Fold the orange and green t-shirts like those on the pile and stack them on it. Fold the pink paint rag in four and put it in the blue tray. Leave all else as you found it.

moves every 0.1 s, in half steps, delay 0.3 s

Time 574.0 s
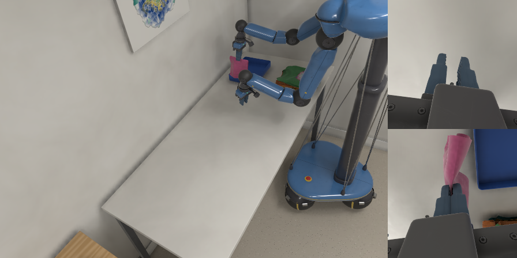C544 R530772684486599497553510584004e613731662 L529798598494597524582491556020e603768558

hold
R500500500 L500500500
R500508500e500510500 L500508500e500508500
R500522500e502524500 L500522500e500524500
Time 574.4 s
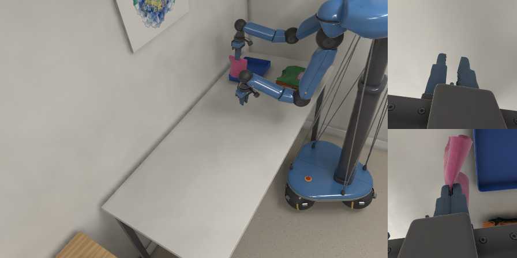C544 R530772684486599497553510584004e613731662 L529797598494597524582491556020e603768558

R500538500e502538500 L500538500e500536500
R500548500e502544500 L500548500e502542498
R500550500e502546500 L500552500e504542498
R500544500e502544500 L502544500e502542500
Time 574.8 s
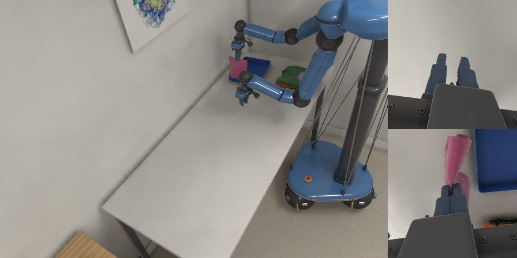C544 R530776684486599497553510584004e613736662 L529801598494597524582491556020e603772558

R500540500e500544500 L502540498e500542500
R500536500e500542500 L500536498e498542500
R500528500e500540500 L500528500e496540502
L500512500
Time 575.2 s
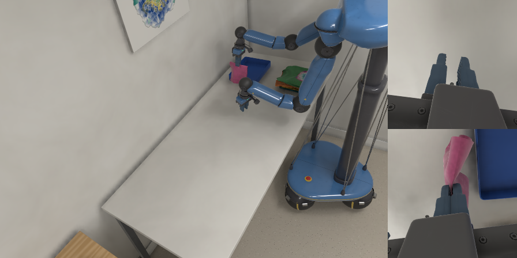C544 R530786684486599497553510584004e613746662 L529812598494597524582491556020e604782558

L500502500
hold
hold
hold
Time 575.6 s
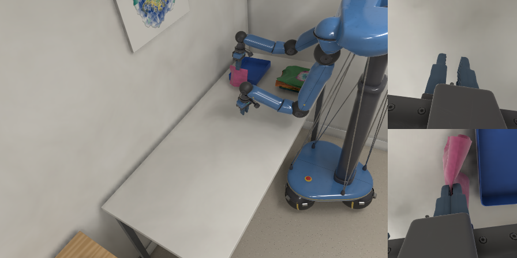C544 R530791684486599497553510584004e612751662 L529817598494597524582491556020e603787558

hold
hold
hold
hold
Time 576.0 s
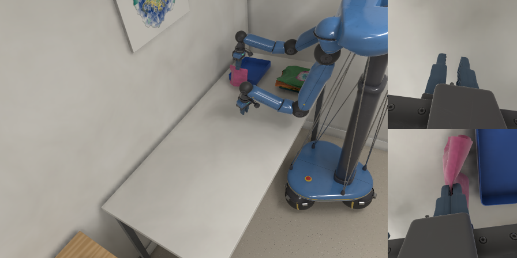C544 R530791684486599497553510584004e612751662 L529817598494597524582491556020e603787558

R509502511496500504500
R516506523494498506500
R520508528492498505500
R518508529492500505500
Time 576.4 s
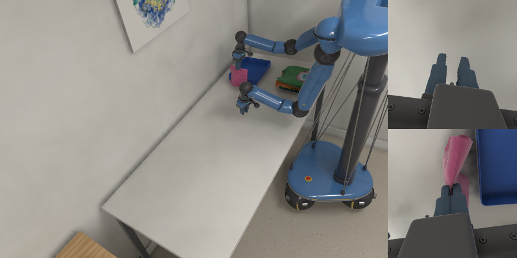C544 R530791685485599496553512584004e613751663 L529817598494597524582491556020e603787558

R518508527492500503500
R518506525494498504500
R518506527494498506500
R516506527492500505500
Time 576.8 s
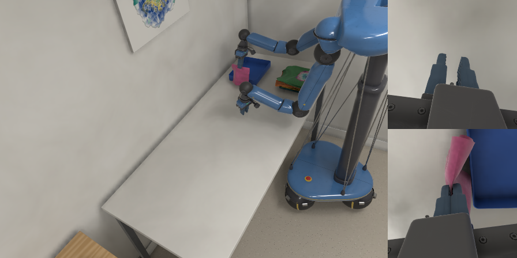C544 R534793691481598489551519584004e617754667 L529817598494597524582491556020e603787558

R518506527492500505500
R518510527492498505500
R516512525494498504500
R516514525496500504500
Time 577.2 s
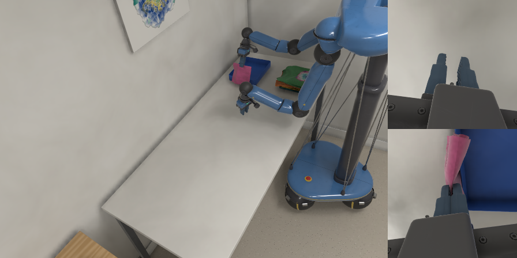C544 R538795697477596484550526583004e621756672 L529817598494597524582491556020e603787558

R516516523496500504500
R516516525494500504500
R516514523494500504500
R518514525494500504500
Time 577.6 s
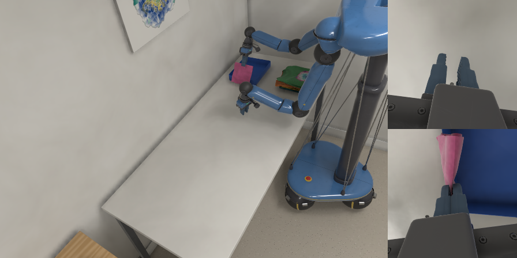C544 R542798703475595479548531582004e624758675 L529817598494597524582491556020e603787558

R516516525494498504500
R516518525496500504500
R514518521496500504500
R514522521
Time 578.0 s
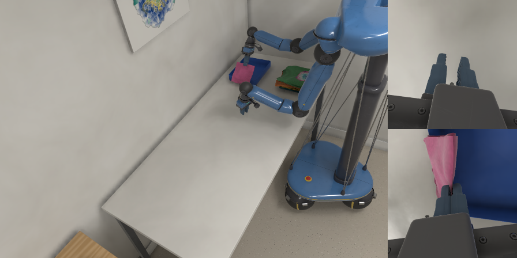C544 R546802708472593474547536581004e627758679 L529817598494597524582491556020e603787558

R512524521498500502500
R512524521498500502500
R515524519496500502500
R515524519
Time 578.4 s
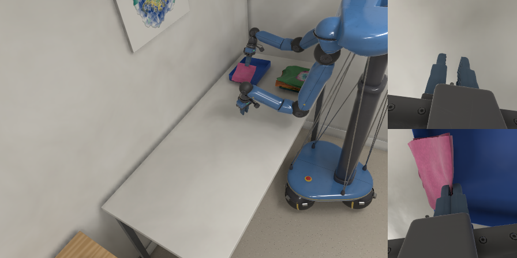C544 R548806713471591472546539580004e629759681 L529817598494597524582491556020e603787558

R514524521498500502500
R513522519498500504500
R507512511
hold
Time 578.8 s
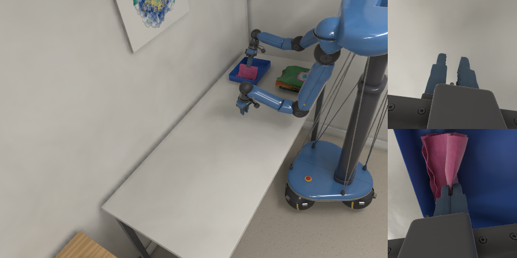C544 R552812718470591470545541579004e631758684 L529817598494597524582491556020e603787558

hold
hold
hold
hold
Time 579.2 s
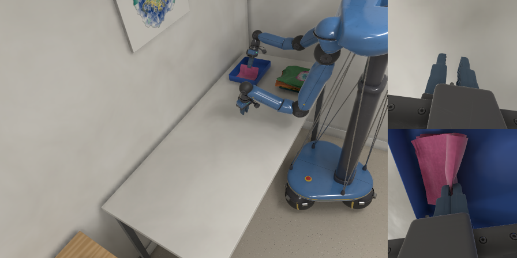C544 R553814719469590470545542579004e632758685 L529817598494597524582491556020e603787558

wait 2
R504506506
R507514513498500500500
R511516517
R511516517
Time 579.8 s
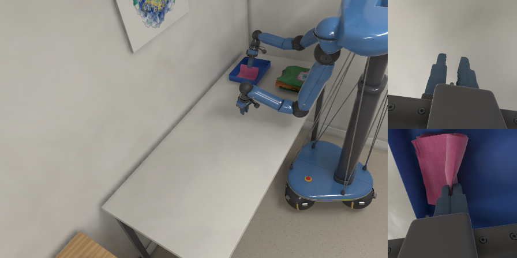C544 R553814720469590470545542579004e632758685 L529817598494597524582491556020e603787558

R511516515500500502500
R511516515
R511516515
R511516517498500500500
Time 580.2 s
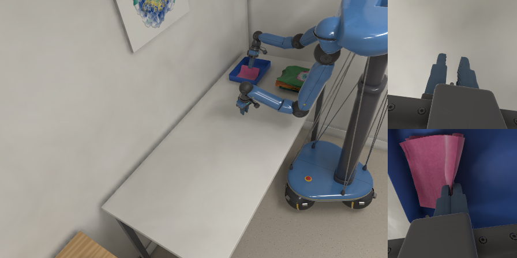C544 R555818723468590469545543578004e632756688 L529817598494597524582491556020e603787558

R513514517
R513512519
R513512519
R511512519
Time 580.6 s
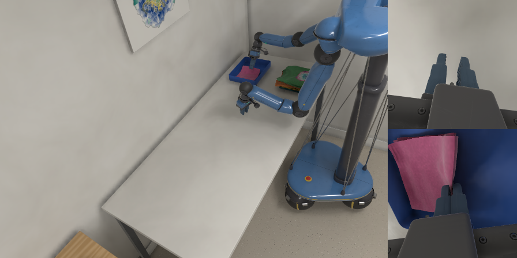C544 R557822727468589468545544578004e632754691 L529817598494597524582491556020e603787558

R511512519
R511510517
R507506511
hold
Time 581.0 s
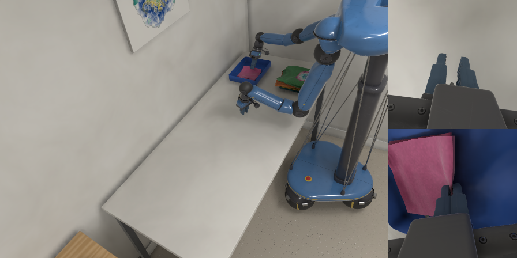C544 R560825731468589468545544578004e631749695 L529817598494597524582491556020e603787558

hold
R502500498
hold
hold
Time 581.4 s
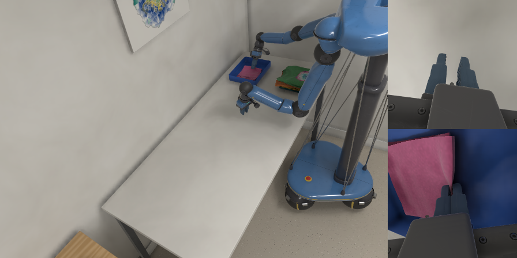C544 R561826733468589468545544578004e631747696 L529817598494597524582491556020e603787558

hold
R500500500500498500518
hold
hold
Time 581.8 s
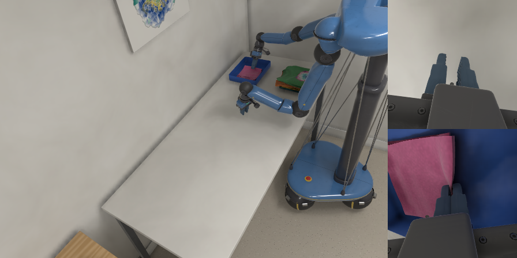C544 R561826733468589468545544578004e631748696 L529817598494597524582491556020e603787558

hold
hold
hold
hold
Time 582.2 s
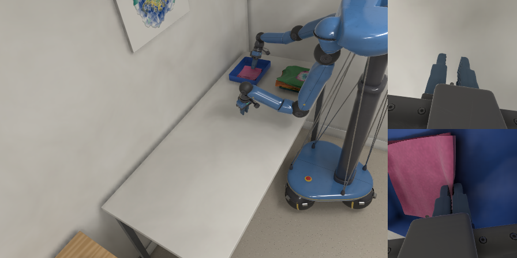C544 R561826733469589468544544578021e631747696 L529817598494597524582491556020e603787558

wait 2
R502498502
R505496508
R509494513
R509492515
R509490515502502498500
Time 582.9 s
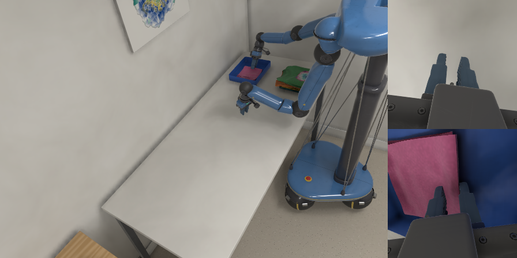C544 R561826733469589468544544578022e631746697 L529817598494597524582491556020e603787558

R511488515506502496500
R511490513506500496500
R511488513506500496500
R507482513506502496500
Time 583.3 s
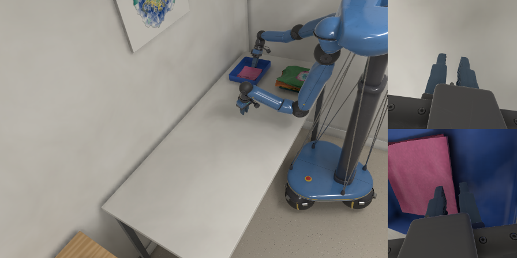C544 R564824737469590470545541579022e633748697 L529817598494597524582491556020e603787558

R505472508508502495500
R506462506511500493500
R504458504511500493500
R504454502511502493500
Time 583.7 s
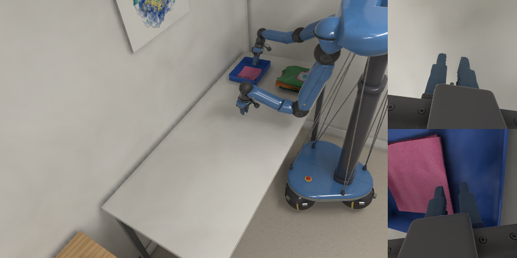C544 R565819739472593475547536581022e634752695 L529817598494597524582491556020e603787558

R504450502511502493500
R502444502511502493500
R500434502511500493500
R500430500511500493500
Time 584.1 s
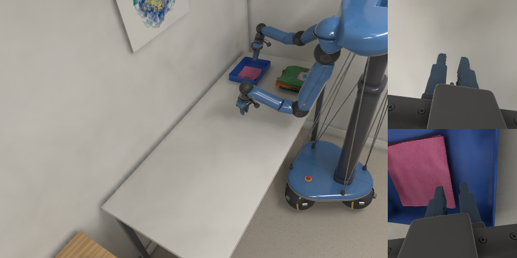C544 R566809740477596484550526583022e635755692 L529817598494597524582491556020e603787558

R500430500511502493500
R500450500508502495500
R500478500
hold
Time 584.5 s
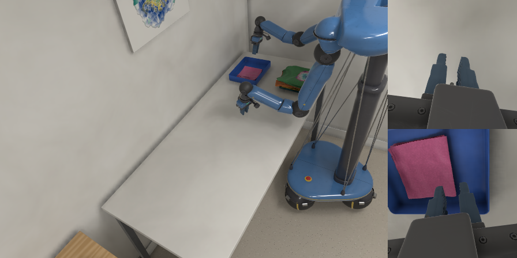C544 R566794741482598492552516584022e632754691 L529817598494597524582491556020e603787558

hold
hold
hold
R500498498 L500498500
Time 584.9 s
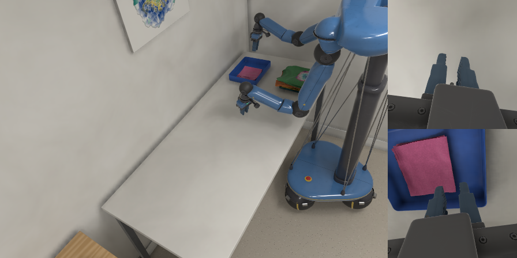C544 R566792741483598494552514584022e632754690 L529817598494597524582491556020e603787558

R500492498 L500492500
R500482500e500482500 L500482500e500484500
R500470500e500468500 L502470500e502468500
R502460500e500460500 L502460500e502460500
R502454498e500458500 L502452498e498460500
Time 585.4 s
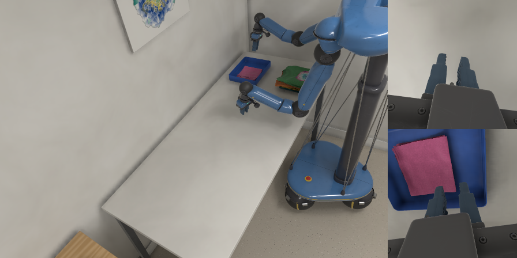C544 R566791740483598494552514584022e632752690 L529816598494597524582491556020e603786558

R500450500e498456502 L500450500e496458502
R500452500e498456502 L500454500e498458502
R500458500e500458500 L500458500e500458500
R500458500e500458500 L500460500e500458500
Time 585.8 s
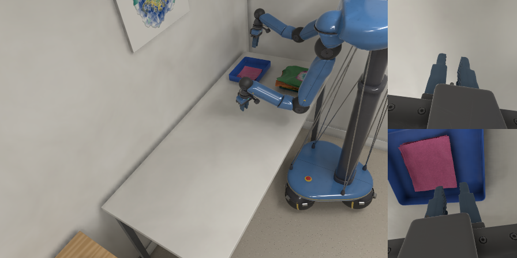C544 R566781740483598494552514584022e632743691 L529806598494597524582491556020e603777558

R502458500e500458500 L500460500e500460500
R502458500e500460500 L502458498e500460500
R500462500e500460500 L502460498e500460500
R500460498e500460500 L500462500e500460500
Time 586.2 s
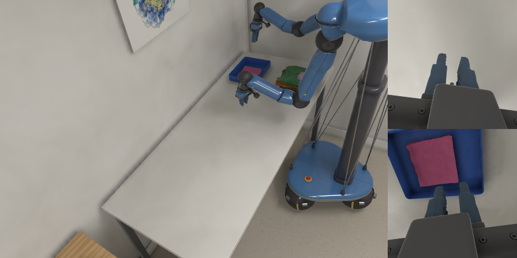C544 R566771741483598494552514584022e631734691 L529797598494597524582491556020e603767558

R500460498e500460500 L500460500e500460500
R500460500e500460500 L500460500e500460500
R500458500e500460500 L500458500e500460500
R500460500e500460500 L500462500e500460500
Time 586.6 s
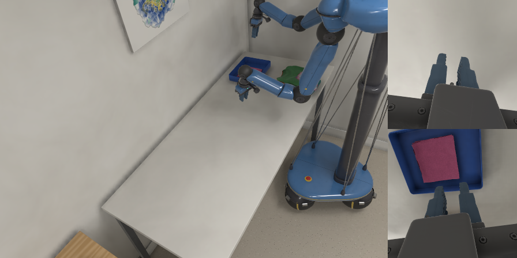C544 R566762740483598494552514584022e632725691 L529788598494597524582491556020e603758558

R500460500e500460500 L500460500e500460500
R502460500e500460500 L502460500e500460500
R502462500e500460500 L500460500e502460500
R500468500e502462498 L500468500e504460498
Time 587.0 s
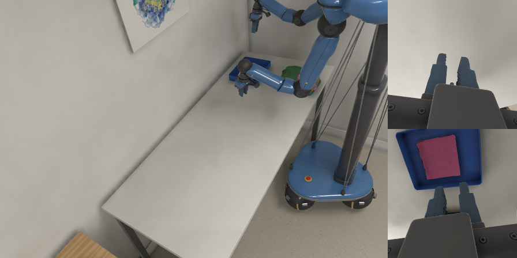C544 R566753741483598494552514584022e631716691 L529779598494597524582491556020e603750558

R500480498e500470498 L500480498e504470498
R500492498
R500498500 L500498500
hold
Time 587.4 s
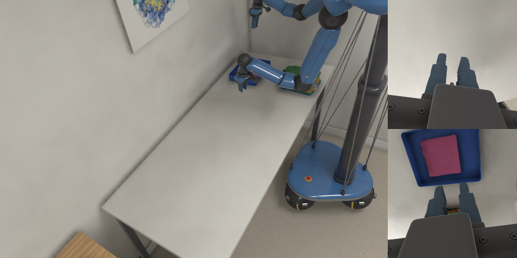C544 R566746741483598494552514584022e632708690 L529771598494597524582491556020e603741558

hold
hold
R517504487502500500540 L531494514498512506540
R530510476504500500540 L562490529495524514540
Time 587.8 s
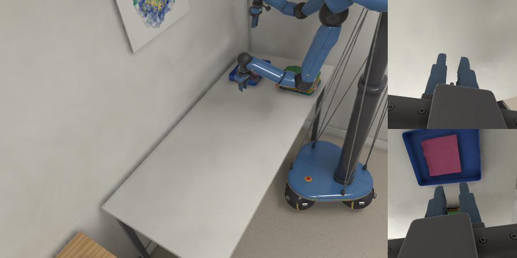C544 R566745740483598494552514584022e632708690 L529771598494597524582491556020e603741558

R536514473506500500540 L574490532493528515540
R538512473506500502540 L574488532493528515540
R536514473504500500540 L572490534493528514540
R532516472504502500540 L570492533495530514540
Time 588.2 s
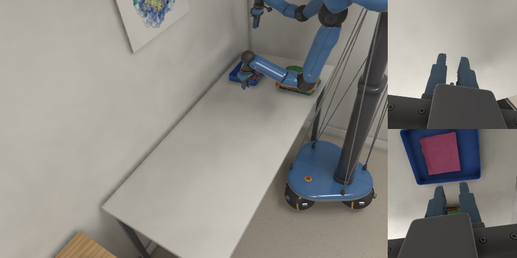C544 R570747737483598496552512584022e636715686 L538770603491597522588498547025e612743557

R530516472504502500540 L568492533495530514533
R532516472504500500532 L568492533493528514500
R534514473504500500500 L570492533493528514500
R536514475506500500500 L570490533495528514500
